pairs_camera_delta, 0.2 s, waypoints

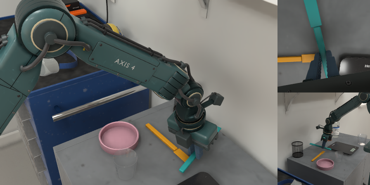R 146 153 747, 21 70 68, 74 33 -58, 13. Camera 610, 0 -80 -60

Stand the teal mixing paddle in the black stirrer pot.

position x=-22 y=-54 z=+9 rotation rx=-6.6 ry=-12.8 rz=-41.9 grip=-13
